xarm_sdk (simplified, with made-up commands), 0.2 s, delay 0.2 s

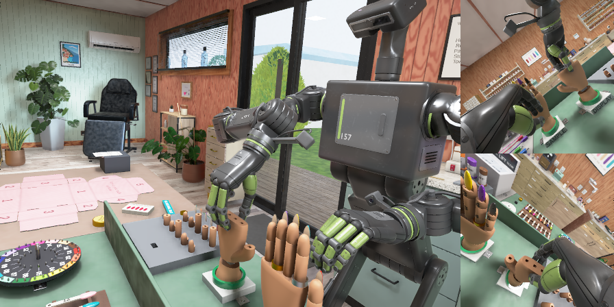R 529 20 967, 0 0 -100, 100 -4 0, 20, tips 14 29 124, 23 64 125, 6 64 125, -10 43 56, -22 42 51. L 451 177 940, 63 -19 -75, -72 21 -66, 8, tips 15 -36 124, 21 -58 125, 4 -58 125, -12 -58 122, -28 -60 109. Camera 858 461 1218, -57 -80 -21, -82 57 6
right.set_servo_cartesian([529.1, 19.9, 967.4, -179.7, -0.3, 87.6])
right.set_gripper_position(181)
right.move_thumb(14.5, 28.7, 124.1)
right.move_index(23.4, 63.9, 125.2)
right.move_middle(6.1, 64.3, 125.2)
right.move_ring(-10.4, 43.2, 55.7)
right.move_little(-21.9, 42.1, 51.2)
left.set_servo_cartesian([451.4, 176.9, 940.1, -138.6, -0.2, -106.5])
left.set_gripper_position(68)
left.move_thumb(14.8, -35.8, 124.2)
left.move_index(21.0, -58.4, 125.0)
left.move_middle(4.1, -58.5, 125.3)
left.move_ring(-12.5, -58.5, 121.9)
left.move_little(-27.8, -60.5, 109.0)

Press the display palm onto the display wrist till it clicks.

right.set_servo_cartesian([528.1, 19.3, 954.3, -179.7, -0.3, 87.6])
right.set_gripper_position(53)
right.move_thumb(17.9, 60.7, 111.1)
right.move_index(21.8, 48.3, 119.3)
right.move_middle(5.2, 48.6, 118.0)
right.move_ring(-10.6, 43.5, 55.4)
right.move_little(-21.2, 41.2, 51.9)
left.set_servo_cartesian([451.3, 177.1, 940.1, -138.6, -0.2, -106.5])
left.set_gripper_position(67)
left.move_thumb(14.6, -35.5, 123.7)
left.move_index(21.0, -58.5, 125.0)
left.move_middle(4.1, -58.4, 125.9)
